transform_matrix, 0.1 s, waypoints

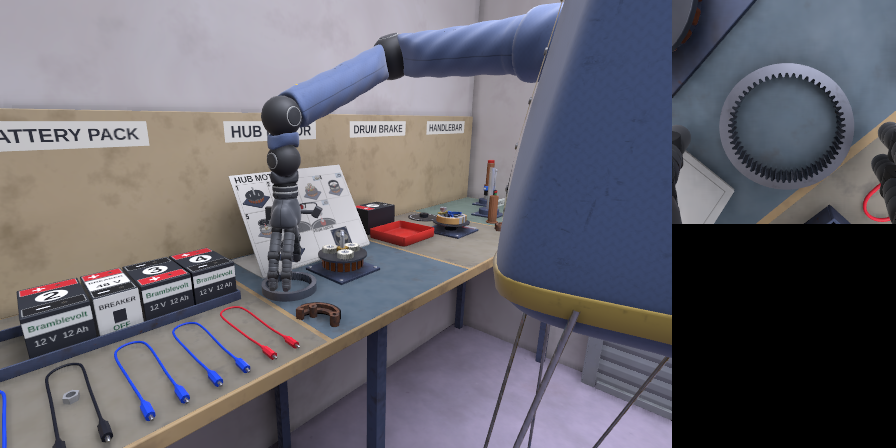R 675 -52 58, 1 0 -100, -49 87 0, 152, tips 0 -92 177, 15 90 178, -15 90 178. Base. Camera 89 565 386, 56 -79 -25, -82 -58 -2
matrix: -0.872 -0.489 0.008 0.675 -0.489 0.873 0.001 -0.052 -0.008 -0.003 -1.000 0.058; gripper: 0.152; thumb: 0.000 -0.092 0.177; index: 0.015 0.090 0.178; middle: -0.015 0.090 0.178
base: 0.000 0.000 0.000

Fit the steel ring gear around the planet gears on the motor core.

matrix: -0.873 -0.489 0.008 0.675 -0.489 0.873 0.000 -0.052 -0.007 -0.003 -1.000 0.048; gripper: 0.149; thumb: 0.000 -0.086 0.177; index: 0.015 0.085 0.178; middle: -0.015 0.085 0.178
